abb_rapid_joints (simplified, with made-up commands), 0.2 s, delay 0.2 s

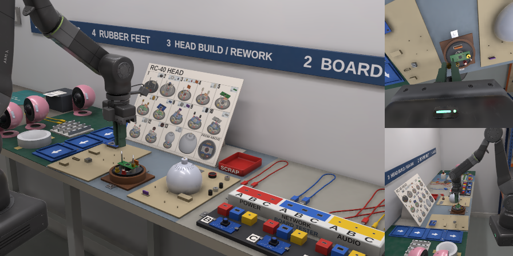R joints 19 27 103 0 50 1, 412 -193 110, 1 0 -100, -36 -93 -1, 10. Torso joints 435. Base. Camera -630 -959 596, 84 43 -33, 45 -89 1
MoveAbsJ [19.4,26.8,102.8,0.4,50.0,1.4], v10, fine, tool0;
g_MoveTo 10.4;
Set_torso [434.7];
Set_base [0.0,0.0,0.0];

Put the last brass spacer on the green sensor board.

MoveAbsJ [21.0,27.3,103.3,-0.2,49.5,-0.1], v40, fine, tool0;
g_MoveTo 7.5;
